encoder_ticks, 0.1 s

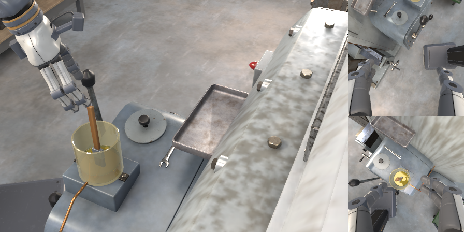R joints 43 117 46 15 -100 50, 446 -454 1210, 38 0 -93, 3 -100 1, 71, tips 0 -49 146, 12 39 147, -12 39 147. L joints -14 116 92 16 -106 12, 518 -11 1219, 9 -29 -95, -99 11 -13, 126, tips 0 75 145, 12 -74 147, -12 -74 147. Torso joints 715. Camera 530 -1096 1693, 10 74 -66, 99 -15 -1
2539,3380,46,2221,907,2614,71,0,-49,146,12,39,147,-12,39,147,1892,3372,92,2229,837,2185,126,0,75,145,12,-74,147,-12,-74,147,715

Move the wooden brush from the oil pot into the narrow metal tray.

2455,3386,45,2103,901,2664,52,0,-40,146,12,27,147,-12,27,147,1893,3372,92,2230,837,2185,126,0,75,145,12,-74,147,-12,-74,147,715
